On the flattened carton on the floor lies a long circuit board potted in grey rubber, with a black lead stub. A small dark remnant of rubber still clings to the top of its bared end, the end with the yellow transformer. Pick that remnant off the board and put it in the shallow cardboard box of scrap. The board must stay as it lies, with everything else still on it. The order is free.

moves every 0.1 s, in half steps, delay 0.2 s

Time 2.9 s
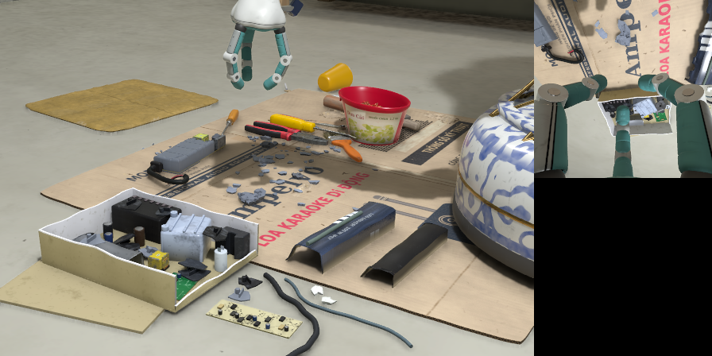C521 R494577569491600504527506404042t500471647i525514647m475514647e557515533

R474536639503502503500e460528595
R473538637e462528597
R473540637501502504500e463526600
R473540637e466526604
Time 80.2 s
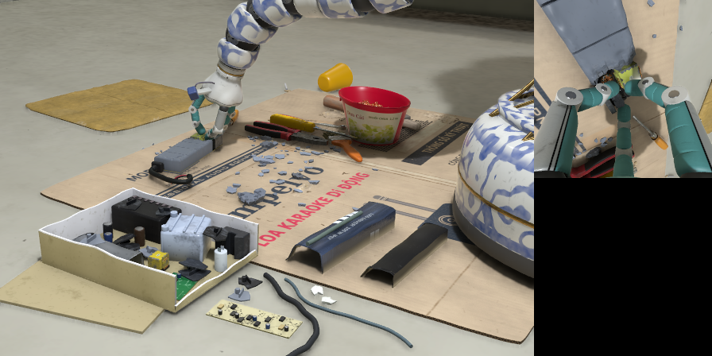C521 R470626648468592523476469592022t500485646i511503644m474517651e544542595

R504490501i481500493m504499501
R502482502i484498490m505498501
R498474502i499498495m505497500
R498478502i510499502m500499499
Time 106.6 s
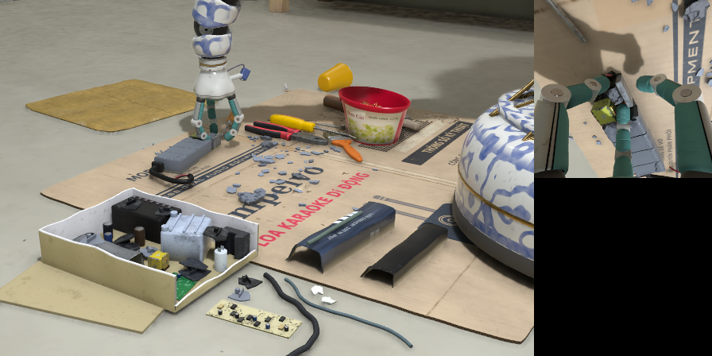C521 R475628649504600509525508403036t500474646i523513646m478513646e523519627

hold
hold
hold
hold
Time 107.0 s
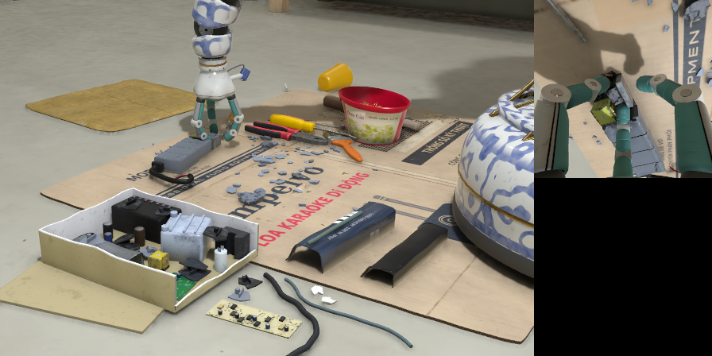C521 R475628649504600509525507403036t500474646i523513646m478513646e523519627

R498504500498500500500t500510500i491495500m508495500
R498504500496500501500t500504498i495497498m505497498
R498504500495500503500t500516493i480488490m520488490
R500504498493500504500t500526484i469482476m532481476
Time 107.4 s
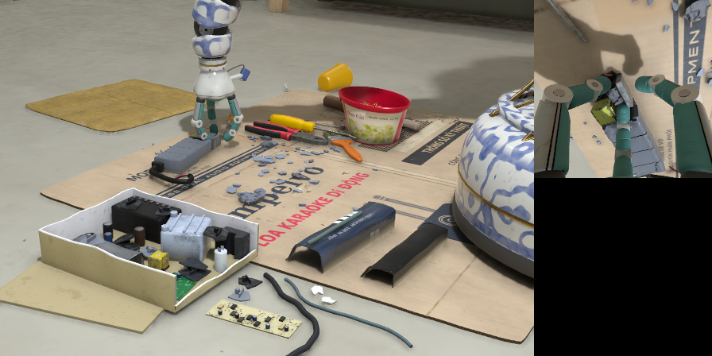C521 R474628649504600508525507403029t500478647i519511647m481511647e523519627

Rt500534478i465479467m538477465
Ri471484474
Rt500531479i476487479m539479465
hold
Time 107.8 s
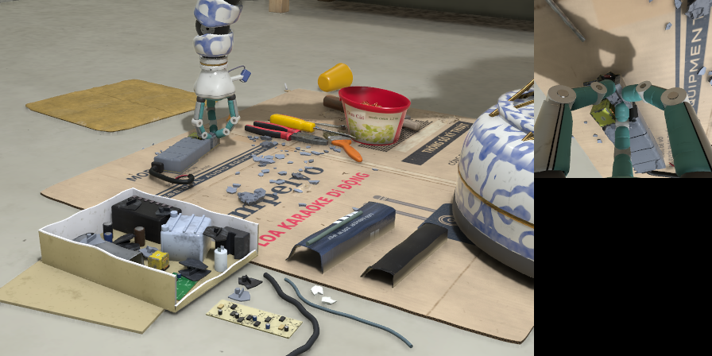C521 R474628649502600505525504403014t500482644i506503639m483508645e524519630

hold
Ri476487480
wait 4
Ri476488480m539478464
hold
R502502498500500500500
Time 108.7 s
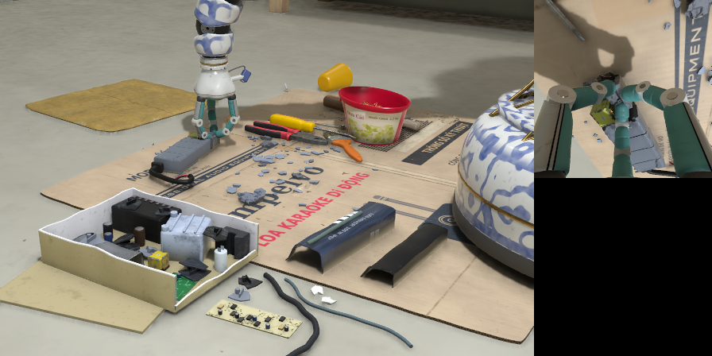C521 R474628649502600505524504403013t500482644i506503639m483508645e524519630

R503502497500502500500
R507504494500504500500
R509504494502506500500
R511504493502508500500
R511502493502508500500
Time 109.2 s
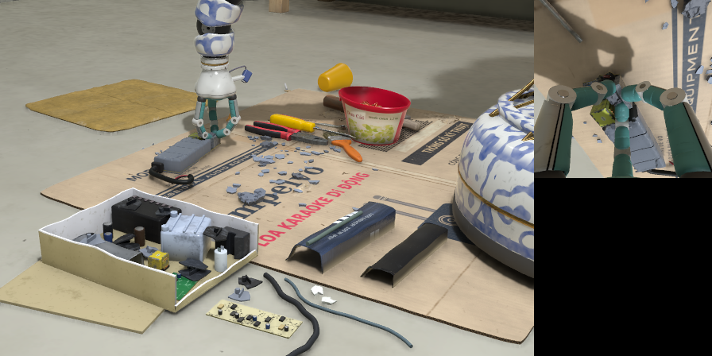C521 R475628649502600504522504403013t500482644i506503639m483508645e525519629

R510502500500508500500
R508502500t499530480i476489481m538476463
hold
R503504497502502500500
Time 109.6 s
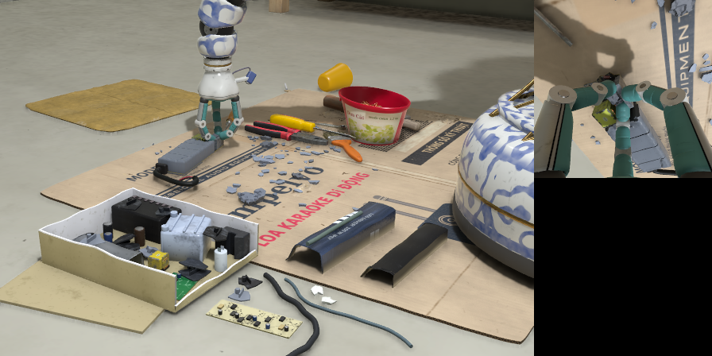C521 R477628648502600504518504402013t500483644i507503640m483510645e527521627

Rt499525484i481491487m534477469
R500504498t499520488i487495493m529480477
Rt499520488i488496493m530479475
Rt499520488
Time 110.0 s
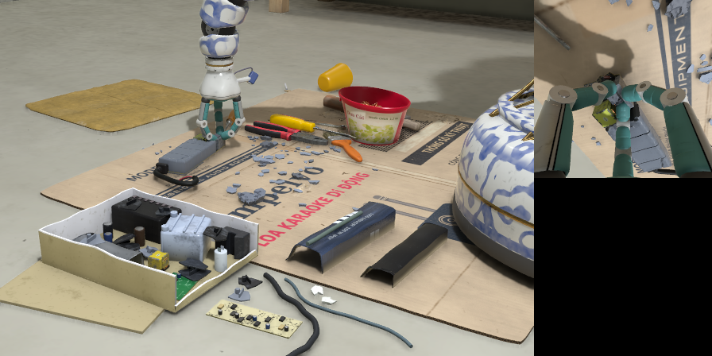C521 R477628648502600504517504401013t500483644i507503640m483510645e528521626

R500502500t499521488
R500504500502500498500t499521488i488496494
R500504498505500495500t499521488m530478474
R500504498509500494500t499521488
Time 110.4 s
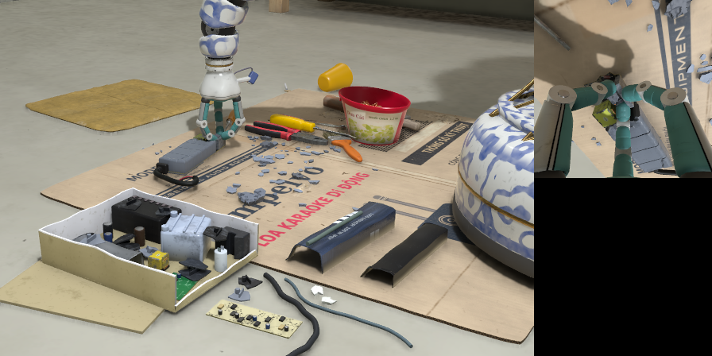C521 R477628648502600504517504401014t500482644i507503640m484510645e527521626

R500504498511498493500t499521488i488497494
R500504498510500492500t499525485i484495491m533476469
R500506498510500492500t499528481i481493487m536475463
R500506498510500492500t499531478i478491483m537475462
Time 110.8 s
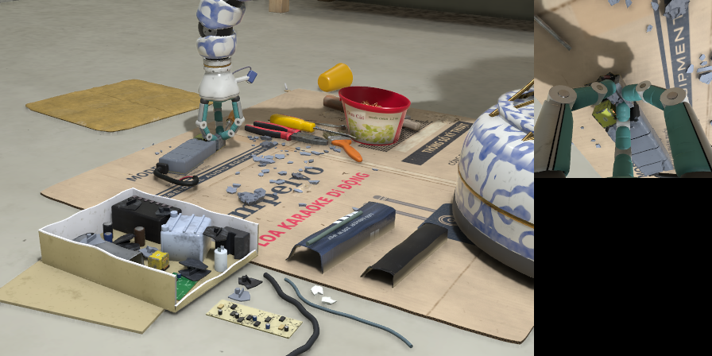C521 R477628648505600508517507402014t500482645i507503640m484510645e526521624

R500508500512500491500t499531479i479491484
R500508500t500525483i474486474m537478465
R500508500506500492500
hold
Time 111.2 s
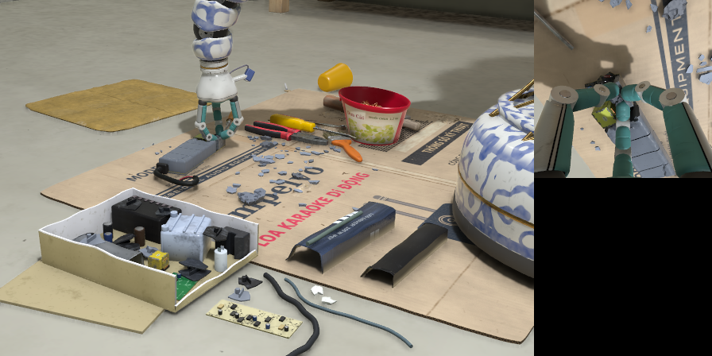C521 R477628647508599513517511402010t500486642i506503640m484509645e523521621

hold
hold
hold
hold
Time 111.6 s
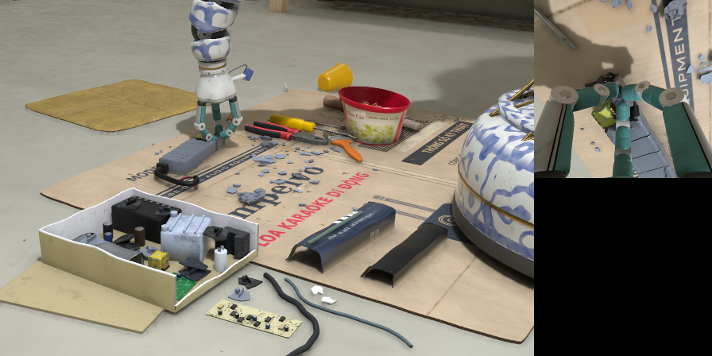C521 R477628647509599514517512402010t500486643i507502640m484509645e522521621

hold
hold
hold
hold
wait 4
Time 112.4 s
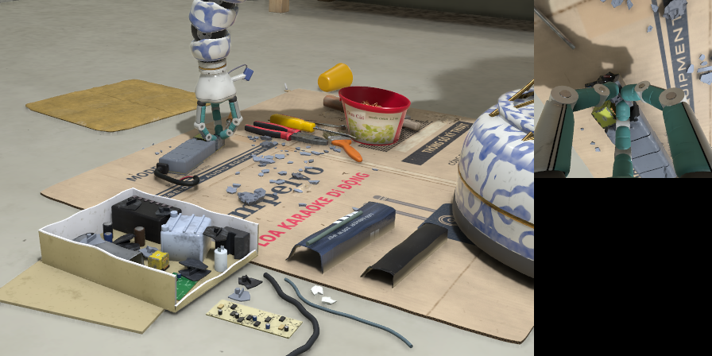C521 R477628647509599514517512402010t500486643i507502640m484509645e522521621

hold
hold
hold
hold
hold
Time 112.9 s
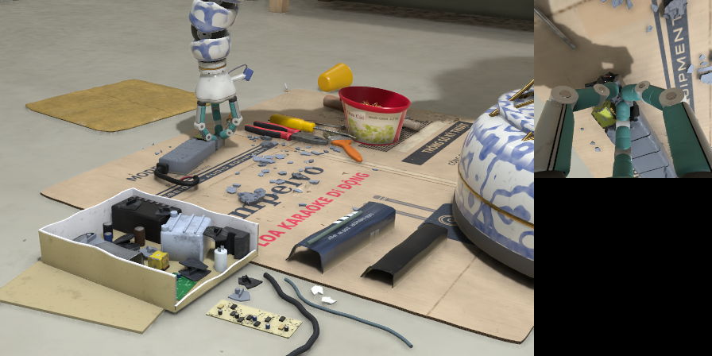C521 R477628647509599514517512402010t500486643i507502640m484509645e522521621

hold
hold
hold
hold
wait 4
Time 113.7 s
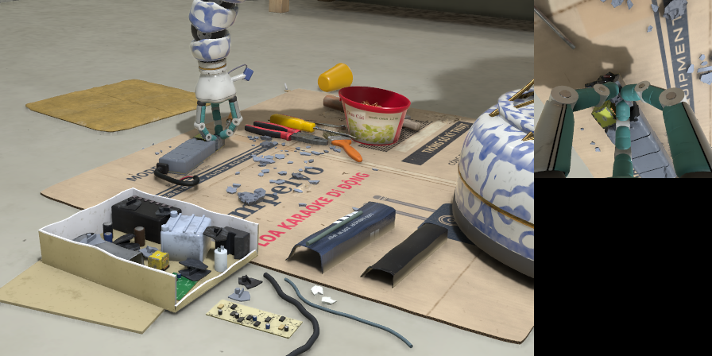C521 R477628647509599514517512402010t500486643i507502640m484509645e522521621

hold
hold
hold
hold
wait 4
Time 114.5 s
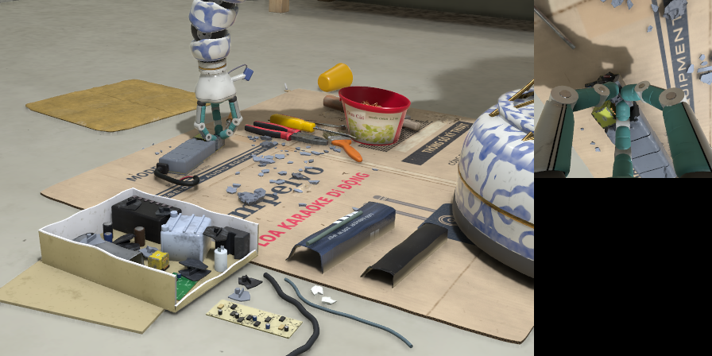C521 R477628647509599514517512402010t500486643i507502640m484509645e522521621

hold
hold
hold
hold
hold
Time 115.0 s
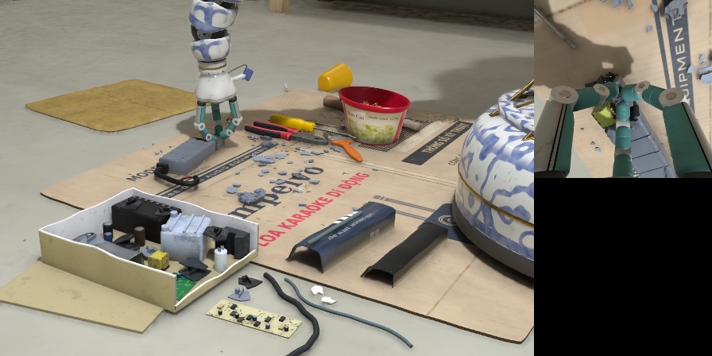C521 R477628647509599514517512402010t500486643i507502640m484509645e522521621

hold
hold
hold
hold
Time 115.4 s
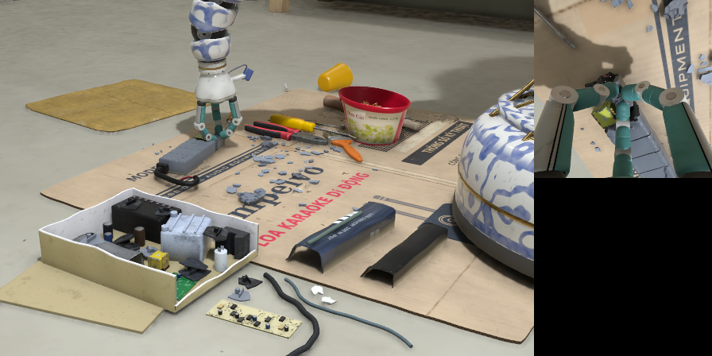C521 R477628647509599514518512402010t500486643i507502640m484509645e522521621

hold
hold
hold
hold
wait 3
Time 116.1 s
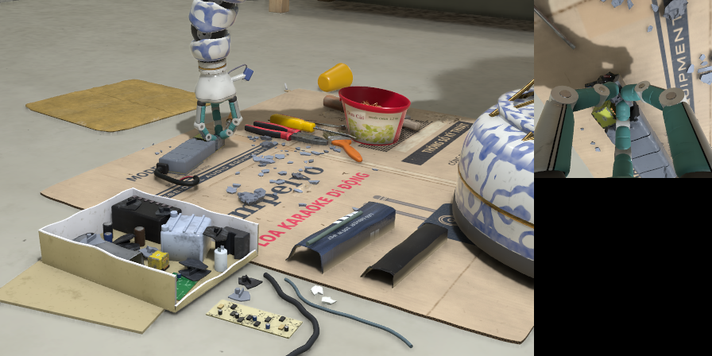C521 R477628647509599514518512402010t500486643i507502640m484509645e522521621

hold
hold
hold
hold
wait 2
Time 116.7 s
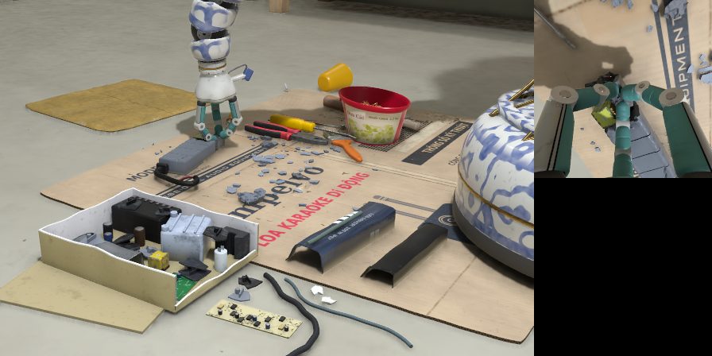C521 R477628647509599514518512402010t500486643i507502640m484509645e522521621

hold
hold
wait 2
Rt500525483i475487476m536479467
R502506500t500515491i485493488m526485481
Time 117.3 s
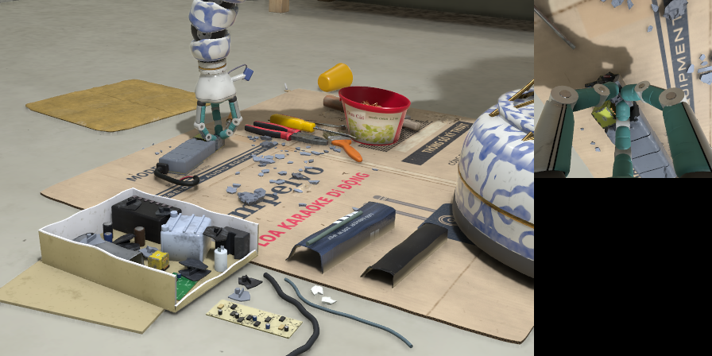C521 R477628647509599514518512402010t500486643i507502640m484509645e522521621

R502504500t500499500i504503501m506496496
R502502500t500489504i515510506m494504502
R500502500t500487504i518512507m492505502
Rt500486505i514509506m492506502
R498502502500496500500t500487504i506504502m492507502
R497502503496492501500t500497501m492507502
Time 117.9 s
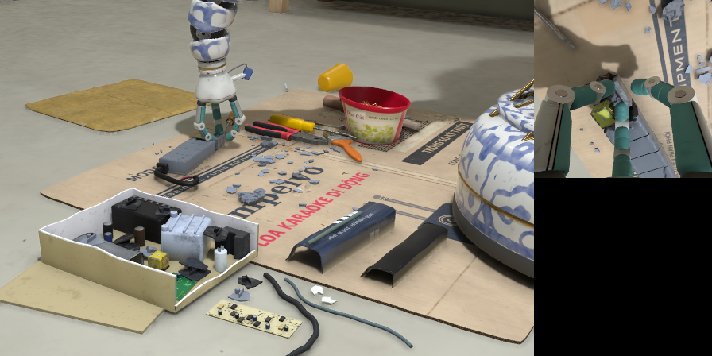C521 R477627647510598515518513402028t500477645i520511646m482509646e522521620

R497500503493486504500t500502500m492507502e509492521
R497500505491480504500t500504499m493506502
R495500505489476507500
R495502507487474507500m494504501
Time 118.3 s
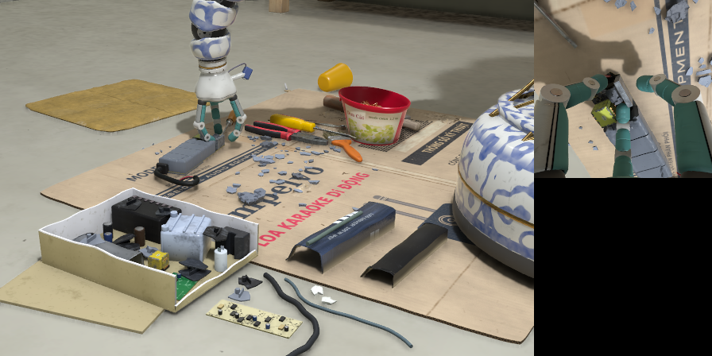C521 R477627648508599512524510403037t500473647i523513647m477513647e523520623

R495504507487476507500m497503501
R499504504489480505500m498501500
R500504502493488504500m499501501
R500504502m499500500
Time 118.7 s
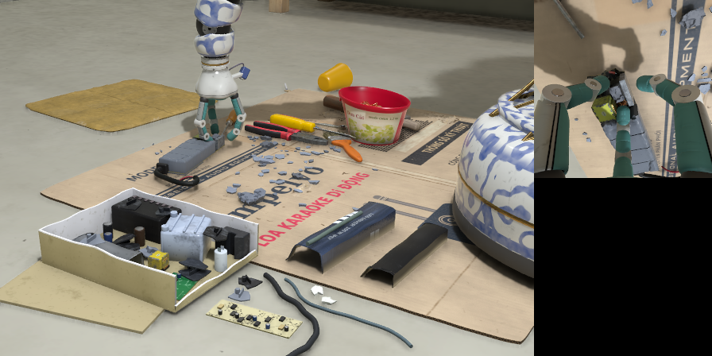C521 R476627648503600507535506407039t500474647i523513647m474515647e524516630

R500504500m503498500
Rm504497499
hold
hold
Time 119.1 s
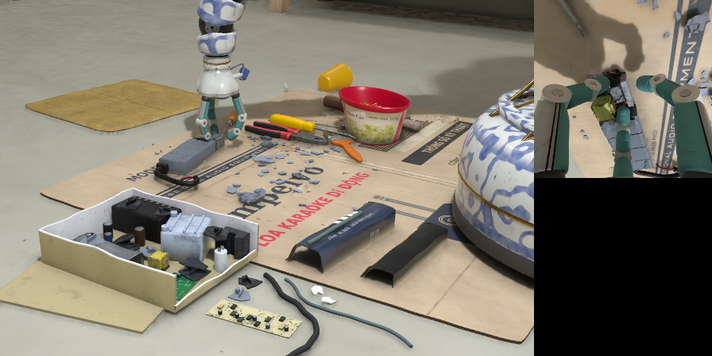C521 R476627648502600505539504408038t500474647i523513647m475515647e524515634

hold
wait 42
R500504500t500502499i498499499m502499499
R500506500t500507498i492495497m508495497
R500508500t500501500i499499500m501499500
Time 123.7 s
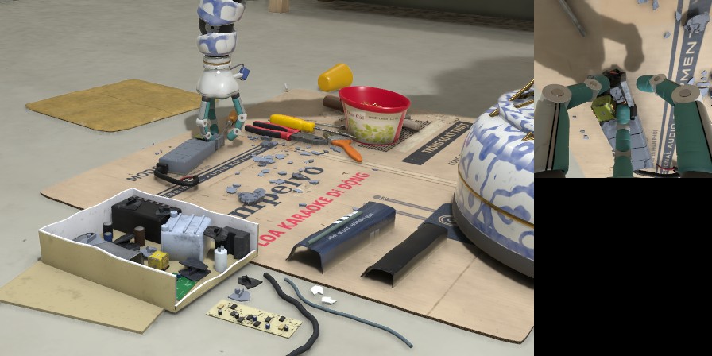C521 R476627648502600505539504408037t500474647i523513647m477513647e524515634

R500508500t500507497i491495496m509495496
R500510500t500499501i502501501m498501501
R500508502
R500506502t500497502m496502502
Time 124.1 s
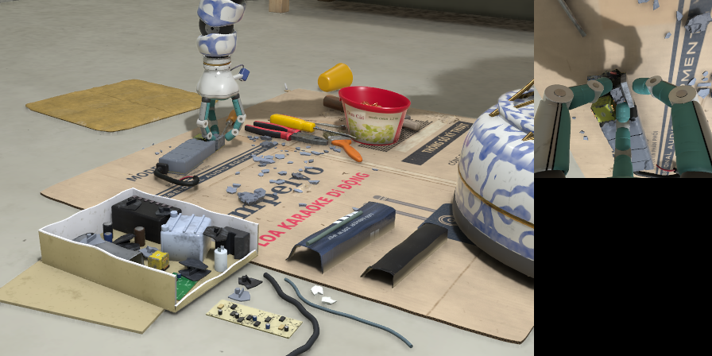C521 R476628649502600505539504408025t500478645i516509644m482510645e524515633

Rm498501501
Rt500499500
Rt500500499
hold
Rt500501500
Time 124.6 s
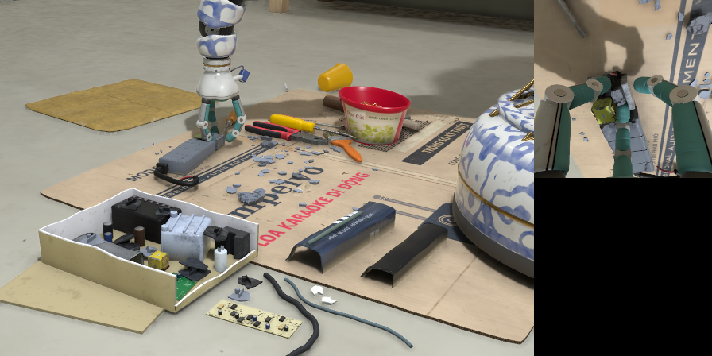C521 R476628649502600505539504408031t500476647i520511646m479512647e524516633

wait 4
Rt500505500i496498500m504498500
hold
Rt500505500m504498500
Rt500500499i496498500m500500499
Rt500509496i491495496m510494495
Rt500523488i475485483m527484482
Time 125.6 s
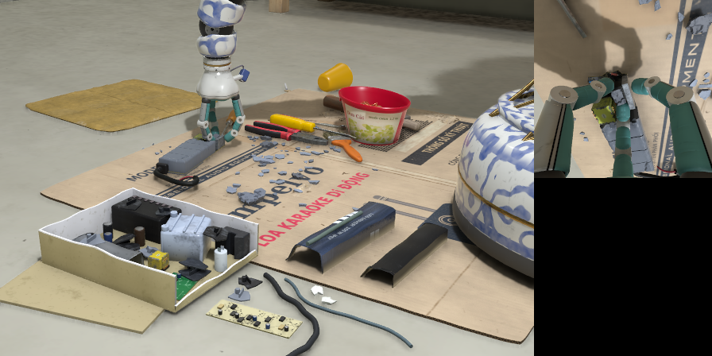C521 R476628649502600505539504408025t500480647i516510646m481511647e524516633

Rt500535478i464479467m540477466
Rt500536475i463478463m541475461
Ri465479465
Rt500533476i467480466
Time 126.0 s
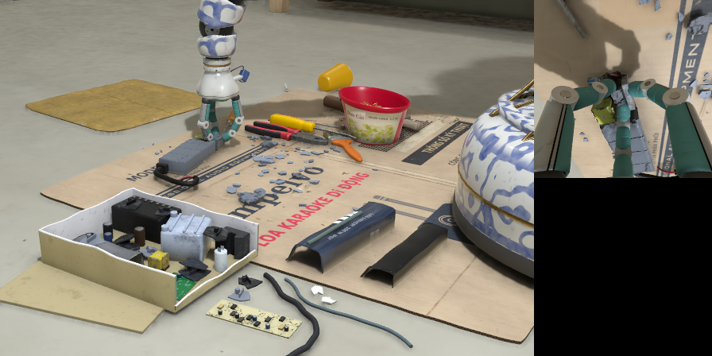C521 R476628649502600505539504408018t500482646i512507645m483510646e524516633

Ri467480467m542477462
R500502498500498498500
hold
hold
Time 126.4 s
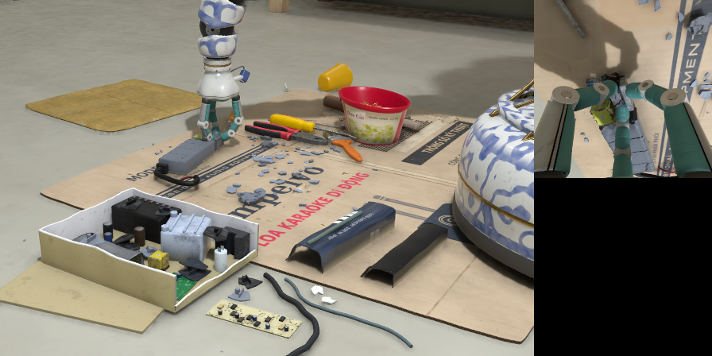C521 R476628649501600505538504408016t500484645i510506644m482510646e524516633

hold
hold
hold
hold
hold
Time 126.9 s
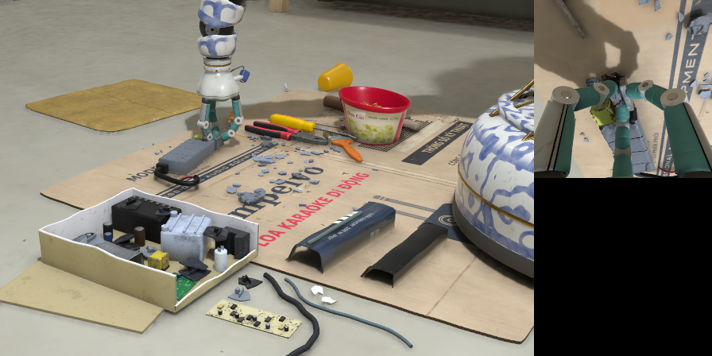C521 R476628649502600505538504408016t500484645i509506644m482510646e524516633

hold
hold
Rt499532478i468481468
hold
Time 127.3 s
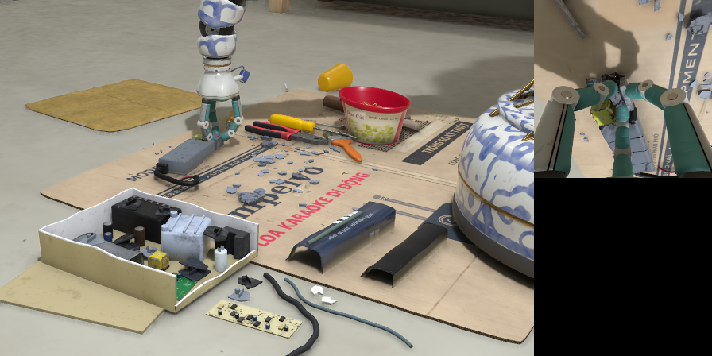C521 R476628649502600505538504408016t500484645i509506644m482510646e524516633

hold
hold
hold
hold
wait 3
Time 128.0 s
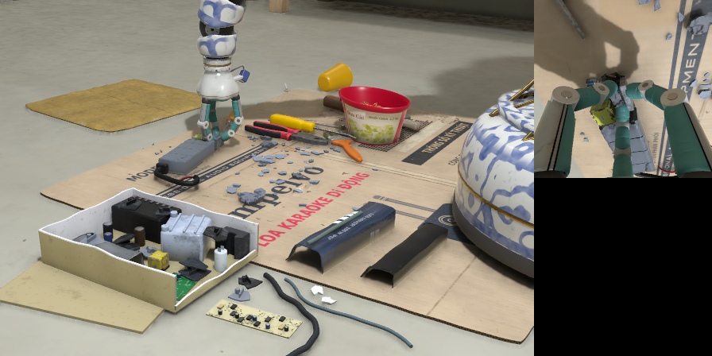C521 R476628649502600505539504408016t500484645i509506644m482510646e524516633

hold
Rt499532477m542477461
Rt499532477
Rt499532477
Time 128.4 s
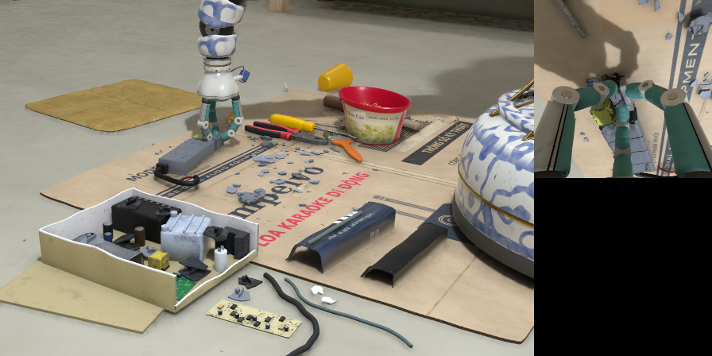C521 R476628649502600505539504408016t500484645i509506644m482510646e524516633

Rt499532477i468482468
Rt499532477
Rt499532478
Rt499532478i468481469
Rt498532478
Rt498532478
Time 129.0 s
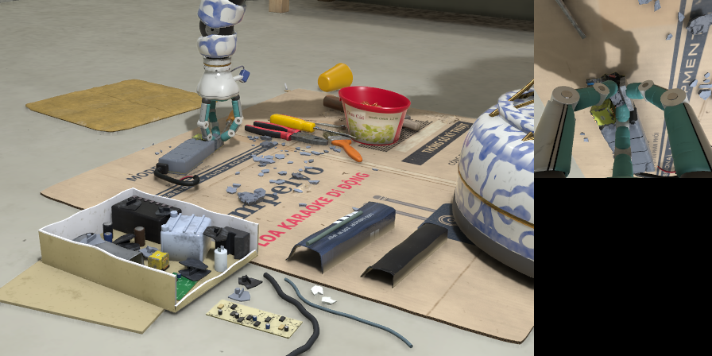C521 R476628649502600505539504408016t500484645i509507644m482510646e524516633

Rt498532478
Rt498532478m543477461
Rt498532478i468482469
Rt498532477
Rt498532478
Rt498532478m543477460
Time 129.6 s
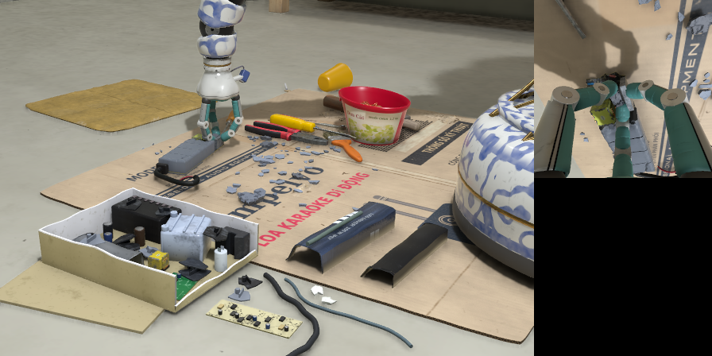C521 R476628649502600505539504408016t500484645i509507644m482510646e524516633

Rt498532478
Rt498532478i468482470
Rt498532478
Rt498532478
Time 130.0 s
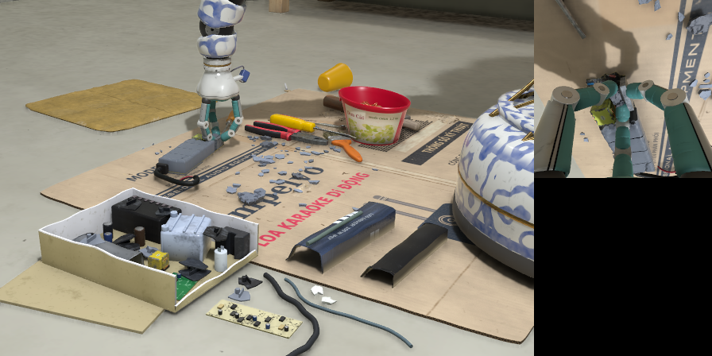C521 R476628649502600505539504408016t500484645i509507644m482510646e524516633

Rt498532478
Rt498532478i469482470
Rt498532478
Rt498531478
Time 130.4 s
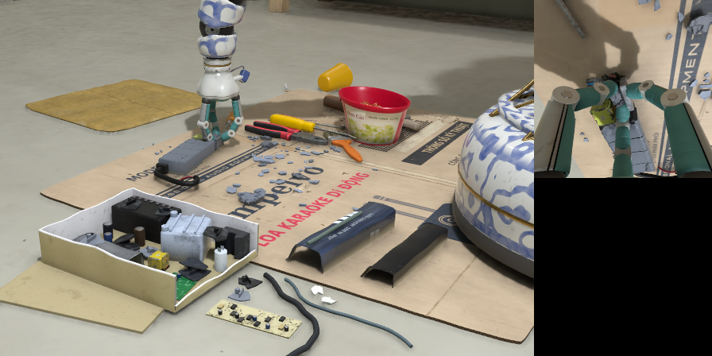C521 R476628649502600505538504408016t500484645i509507644m482510646e524516633

Rt498531478
Rt498531478
Rt498531478i469482471
Rt498531478
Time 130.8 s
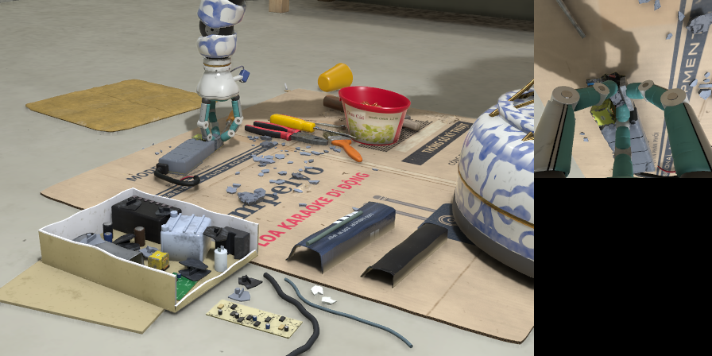C521 R476628649502600505539504408016t500484645i509507644m482510646e524516633

Rt498531478
R500504500503498497500t498531478
R500504500505498497500t498531478
R500506500507498496500t498531478m543477459
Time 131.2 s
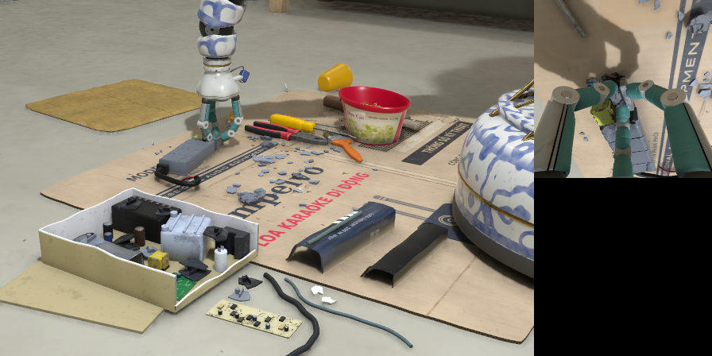C521 R476628649502600505539504408016t500484645i510507644m482510646e524516633

R502506498507498496500t498531478
R502508498509498496500t498531478
R502508498509500496500t498531479e496512474
R502508500t498531479i469483472m543477460e497512478
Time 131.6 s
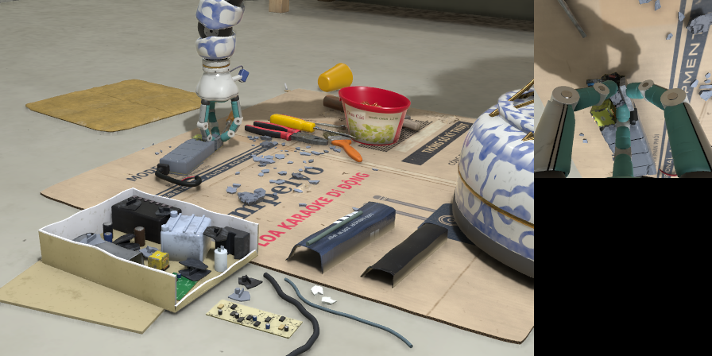C521 R476629649503600508539506408016t500484645i510506644m482510645e524516632

Rt498530480
Rt497530480
Rt497530480
Rt497530480
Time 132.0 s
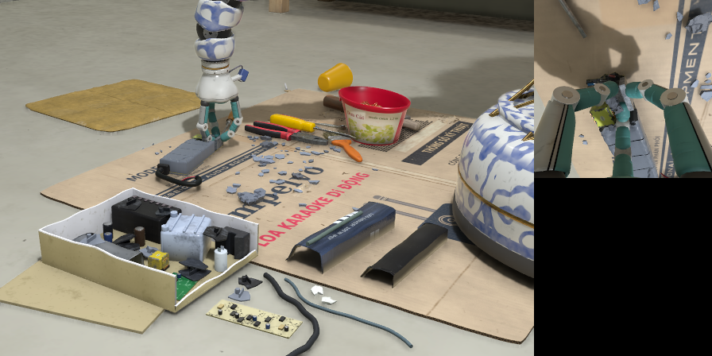C521 R476629648503599511538509408015t500485644i510506644m483510645e524517629

Rt497529480
Rt497529480i469484472
Rt497529480
Rt497529480
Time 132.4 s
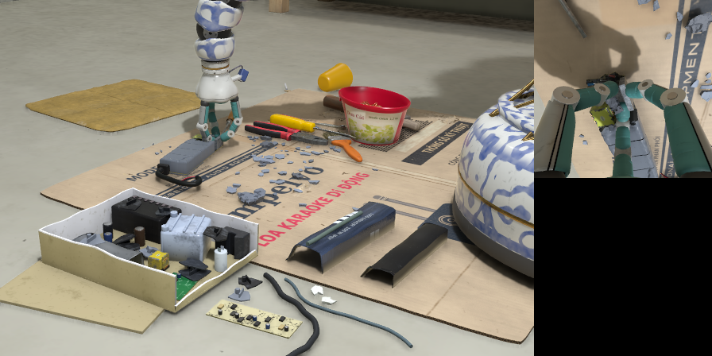C521 R476629648503599511538509408015t500485644i510505644m483510645e524517629

Rt497529480
Rt497529480i469485472
Rt497529480
Rt497529480m543478459
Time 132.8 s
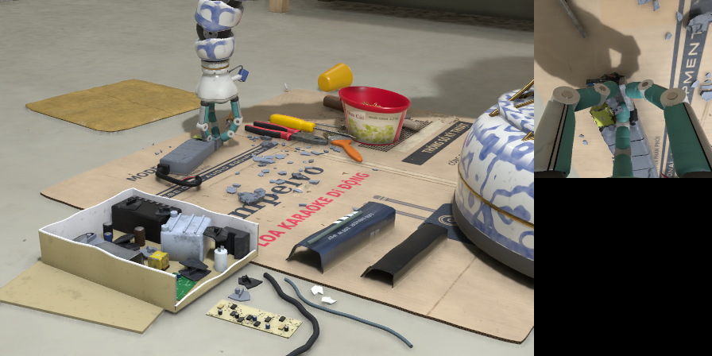C521 R476629648503599511538509408015t500485644i510506644m483510645e524517629

Rt497529480
Rt497529481i469485473
Rt497529481
Rt497529481
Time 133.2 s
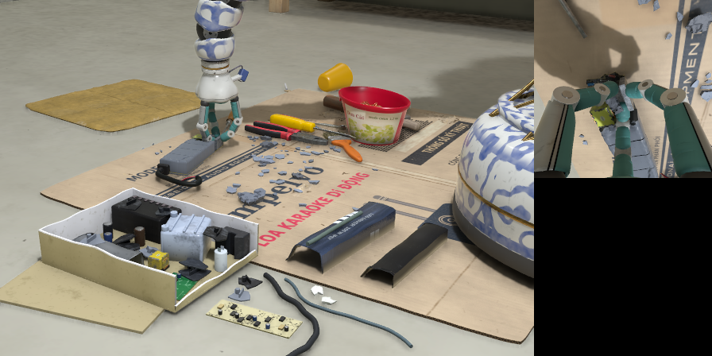C521 R476629648503599511538509408015t500485644i510506644m483510645e524517629

Rt497529481
Rt497529481
Rt497529481i469486473
Rt497528481
Rt497528481
